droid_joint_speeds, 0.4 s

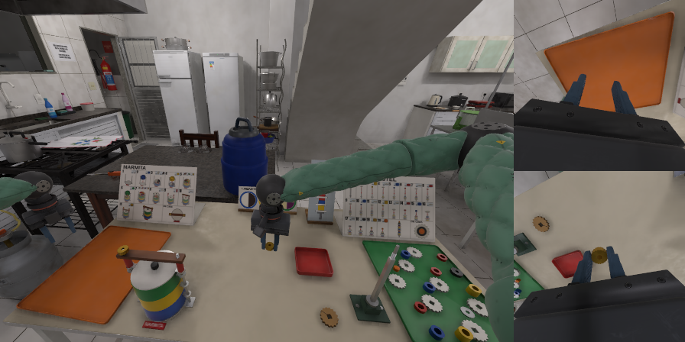R joints 105 49 -113 131 -90 75 -76, 575 -156 216, 0 0 -100, 41 91 -1, 27. L joints 95 64 -104 87 93 -80 -116, 820 558 180, -1 0 -100, 66 -75 0, 48. Torso joints 701. Base. Camera 153 -18 709, 87 -20 -46, -22 -98 0

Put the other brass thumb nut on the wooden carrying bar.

[0.01, -0.53, 0.20, -0.16, 0.17, 0.02, -1.22, 1.00, 0.01, 0.00, 0.00, 0.01, 0.00, -0.01, 0.01, 0.57, -0.002, 0.000, 0.000, 0.000]
